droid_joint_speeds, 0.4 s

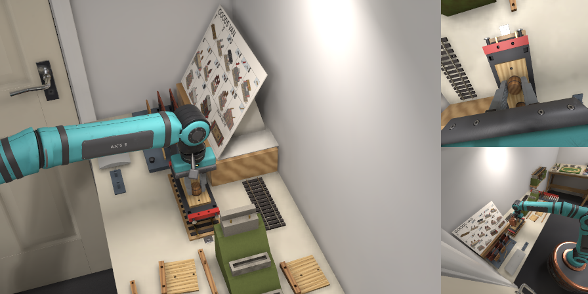R joints 4 15 86 0 79 -82, 806 -47 96, 0 0 -100, -98 21 0, 28. Base. Camera 353 -1095 1243, 34 67 -66, 87 -48 -4

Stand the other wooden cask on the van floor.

[0.00, 0.00, 0.00, 0.00, 0.00, 0.00, 0.65, 0.000, 0.000, 0.000]
